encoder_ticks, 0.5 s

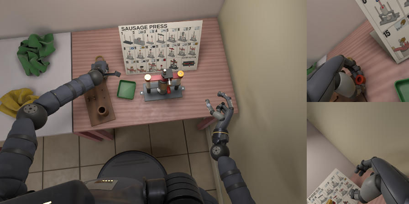R joints -54 44 18 118 99 28 31, 394 -454 1005, 92 37 -16, 38 -92 7, 44, tips 15 17 124, 24 76 125, 6 76 125, -10 40 66, -21 39 60. L joints 64 4 -108 45 39 -40 78, 661 36 782, 0 0 -100, -100 -1 0, 22, tips 15 -26 125, 24 -63 125, 6 -62 125, -10 -40 66, -21 -39 59. Torso joints 796. Base. Camera 169 -174 1869, 27 -3 -96, -11 -99 0
1437,2544,2248,3389,3178,2366,2395,44,15,17,124,24,76,125,6,76,125,-10,40,66,-21,39,60,2771,2093,818,2558,2497,1598,2933,22,15,-26,125,24,-63,125,6,-62,125,-10,-40,66,-21,-39,59,796,0,0,2048

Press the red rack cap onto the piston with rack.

1390,2747,2262,3347,2846,2338,2559,43,15,18,124,24,76,125,6,76,125,-10,40,66,-21,39,60,2799,2123,832,2627,2516,1558,2931,4,16,-37,122,23,-60,124,7,-58,124,-10,-40,63,-21,-39,56,796,0,0,2048
